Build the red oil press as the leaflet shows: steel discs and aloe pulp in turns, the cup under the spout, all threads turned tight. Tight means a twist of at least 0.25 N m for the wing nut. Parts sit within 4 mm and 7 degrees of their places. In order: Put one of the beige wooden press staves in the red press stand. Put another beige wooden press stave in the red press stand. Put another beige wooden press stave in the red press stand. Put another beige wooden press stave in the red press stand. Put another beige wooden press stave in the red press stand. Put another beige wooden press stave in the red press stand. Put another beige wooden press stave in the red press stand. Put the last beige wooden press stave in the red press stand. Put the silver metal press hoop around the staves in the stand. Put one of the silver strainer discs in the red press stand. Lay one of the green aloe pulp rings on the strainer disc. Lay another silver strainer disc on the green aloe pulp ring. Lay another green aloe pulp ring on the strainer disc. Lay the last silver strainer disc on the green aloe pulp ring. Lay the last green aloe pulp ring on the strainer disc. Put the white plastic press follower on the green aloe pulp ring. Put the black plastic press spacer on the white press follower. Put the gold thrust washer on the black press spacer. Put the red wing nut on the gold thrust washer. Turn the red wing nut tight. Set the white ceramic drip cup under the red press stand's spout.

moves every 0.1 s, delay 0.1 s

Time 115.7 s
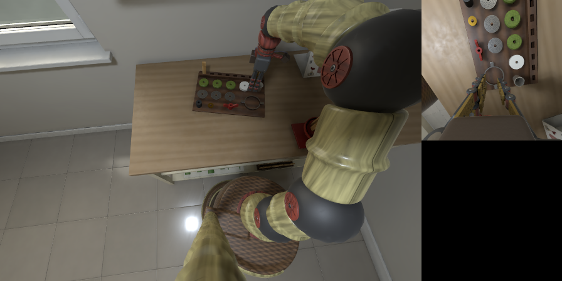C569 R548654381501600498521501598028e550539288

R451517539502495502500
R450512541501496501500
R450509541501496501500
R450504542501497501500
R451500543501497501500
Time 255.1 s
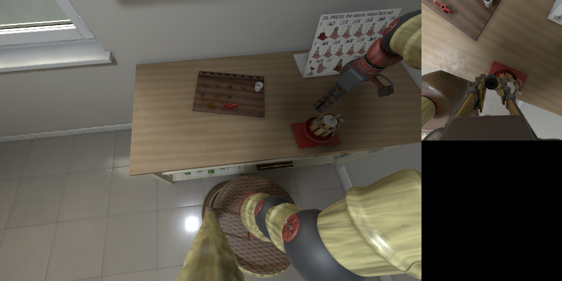C569 R617629335498600501585501552029e563527253

R543485487499500498500
R532495490
R521505493
R511510496
R503510498
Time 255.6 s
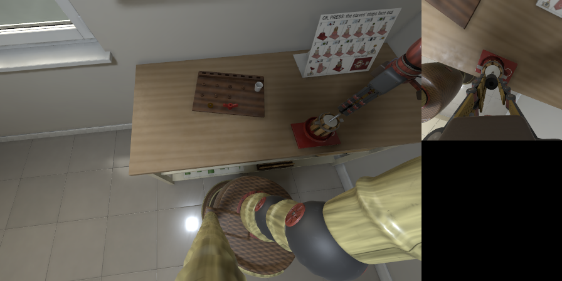C569 R632628331500600500585501552029e567528256

R500505499
hold
R499498499
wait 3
R499498500
R498498500
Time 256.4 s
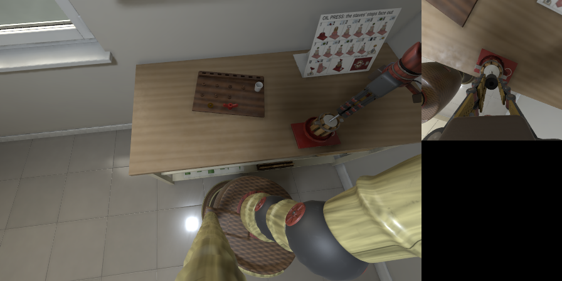C569 R632630331500600500585500552029e568528256

hold
hold
hold
R499502499
R500505499
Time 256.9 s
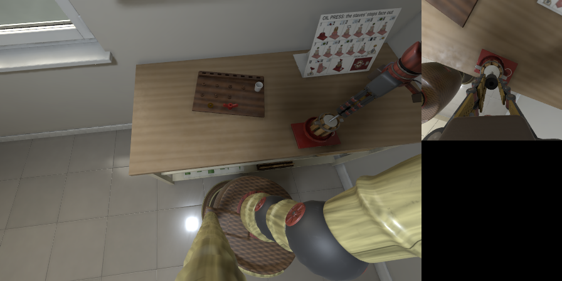C569 R632631331500600500585500552029e568529256

R500507498
R500506498
R499505499
R499504499
R499503499
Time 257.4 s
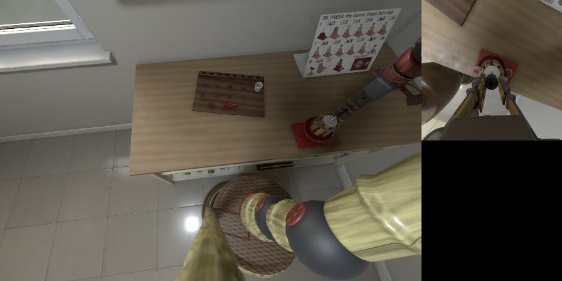C569 R632634331500600500585500552029e568529257

hold
hold
hold
R499501499
R499505499
R499512499
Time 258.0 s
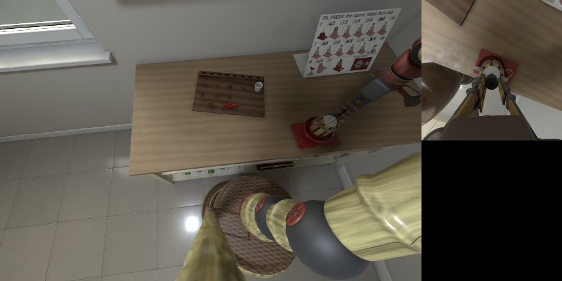C569 R632636331500600500585500552029e569529257

R499517499
R499520499
R499519499
R499515498
R499509498500500500513
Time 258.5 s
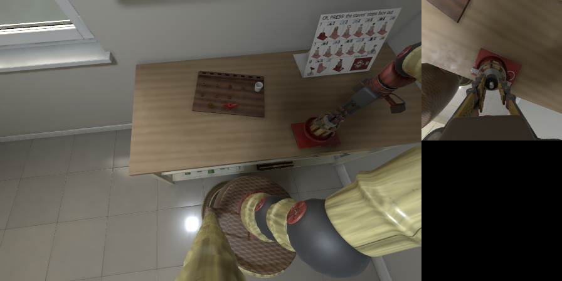C569 R632645331500600499585500552029e571531259

R500503499
hold
R499499499
hold
hold
